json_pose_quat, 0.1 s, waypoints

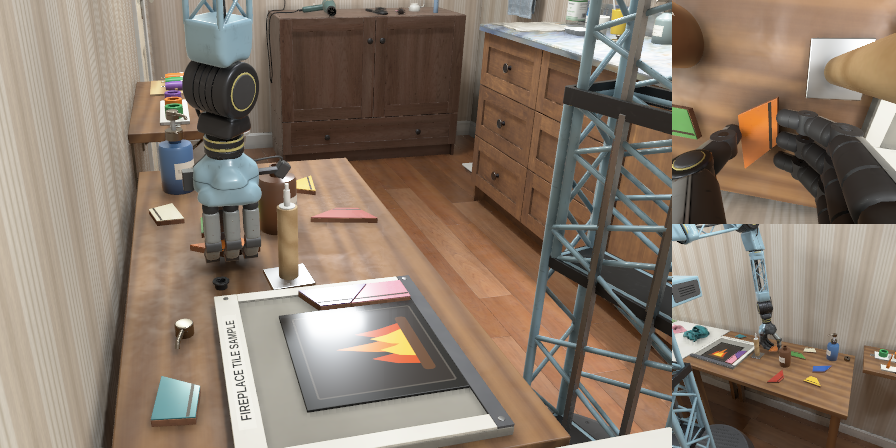R 530 -294 36, -2 -10 -100, 17 98 -10, 45, tips 0 -68 179, 30 -1 169, 0 0 170, -30 -2 169. Camera 825 638 514, -43 -81 -41, -89 46 1
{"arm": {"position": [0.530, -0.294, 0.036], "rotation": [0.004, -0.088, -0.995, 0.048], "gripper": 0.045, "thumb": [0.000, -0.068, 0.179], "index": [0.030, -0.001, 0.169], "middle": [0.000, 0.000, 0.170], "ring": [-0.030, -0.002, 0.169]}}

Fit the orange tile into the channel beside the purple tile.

{"arm": {"position": [0.558, -0.249, 0.078], "rotation": [0.004, -0.088, -0.995, 0.047], "gripper": 0.030, "thumb": [0.000, -0.057, 0.180], "index": [0.030, -0.005, 0.167], "middle": [0.000, -0.006, 0.167], "ring": [-0.030, -0.003, 0.168]}}
